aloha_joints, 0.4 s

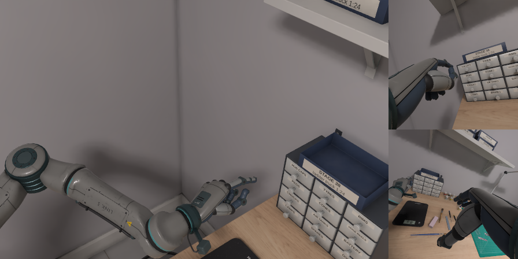R joints 151 49 78 114 75 80 -130, 465 -39 1125, 27 32 -91, 96 2 29, 93, tips 15 -10 122, 21 103 119, 4 105 123, -13 105 119, -28 101 98. L joints 114 54 64 101 -140 -84 144, 715 297 953, 76 15 -63, -44 -59 -67, 0, tips 33 -78 95, 29 -110 115, 5 -29 74, -8 -26 68, -19 -28 64. Torso joints 617. Camera 482 -291 1677, 15 76 -63, 98 -20 0
[1.994, 0.938, 1.122, 1.762, -2.440, -1.469, 2.515, 0.00, 0.033, -0.078, 0.095, 0.029, -0.110, 0.115, 0.005, -0.029, 0.074, -0.008, -0.026, 0.068, -0.019, -0.028, 0.064, 2.634, 0.848, 1.366, 1.986, 1.304, 1.401, -2.263, 1.00, 0.015, -0.010, 0.122, 0.021, 0.103, 0.119, 0.004, 0.105, 0.123, -0.013, 0.105, 0.119, -0.028, 0.101, 0.098, 0.617]

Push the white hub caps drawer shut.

done
